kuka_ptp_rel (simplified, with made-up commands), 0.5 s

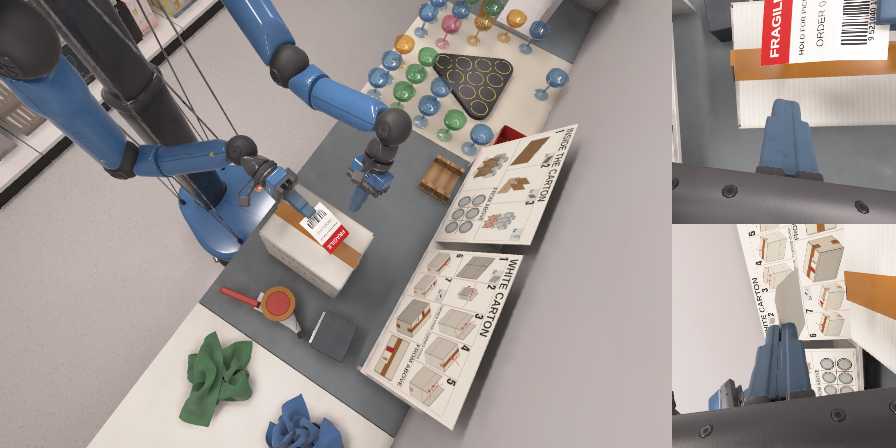R joints -25 -11 119 -58 -49 -36, 545 -155 368, 95 -26 -18, -18 3 -98, 0. L joints -19 47 63 29 -101 94, 642 -86 368, -4 -50 -87, -92 35 -16, 0. Torso joints 823. Base. Camera 673 -402 1105, -7 32 -94, 90 42 7

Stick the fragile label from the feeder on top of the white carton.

R: PTP_REL {A1 -6.19, A2 -0.40, A3 -4.77, A4 -4.97, A5 1.88, A6 7.61}
R: GRIP(0.0)
L: PTP_REL {A1 -1.71, A2 3.88, A3 -3.76, A4 -1.15, A5 -2.44, A6 14.85}
